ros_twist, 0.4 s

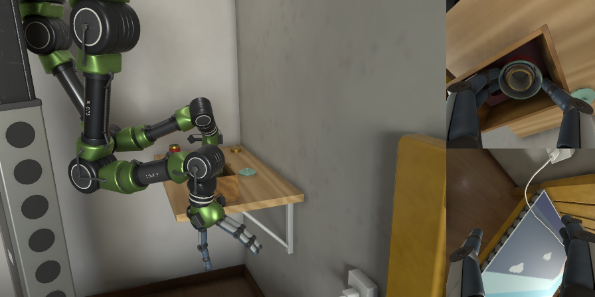R 202 -484 21, 22 -46 -86, 36 -79 50, 126, tips 0 -75 146, 12 74 147, -12 74 147. L 472 -90 72, 0 0 -100, 86 51 0, 64, tips 0 41 145, 12 -40 147, -12 -40 146. Base. Camera -308 -1093 515, 61 74 -27, 76 -65 -5

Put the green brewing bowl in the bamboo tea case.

right_twist: {linear: {x: 0.000, y: 0.000, z: 0.000}, angular: {x: 0.00, y: 0.00, z: 0.00}}
right_gripper: {position: 0.126}
right_thumb: {thumb_x: 0.000, thumb_y: 0.000, thumb_z: 0.000}
right_index: {index_x: 0.000, index_y: 0.000, index_z: 0.000}
right_middle: {middle_x: 0.000, middle_y: 0.000, middle_z: 0.000}
left_twist: {linear: {x: -0.001, y: 0.000, z: -0.007}, angular: {x: 0.00, y: 0.00, z: 0.00}}
left_gripper: {position: 0.072}
left_thumb: {thumb_x: 0.000, thumb_y: 0.039, thumb_z: 0.003}
left_index: {index_x: 0.000, index_y: -0.034, index_z: 0.003}
left_middle: {middle_x: 0.000, middle_y: -0.034, middle_z: 0.003}
cmd_vel: {linear: {x: 0.000, y: 0.000}, angular: {z: 0.000}}
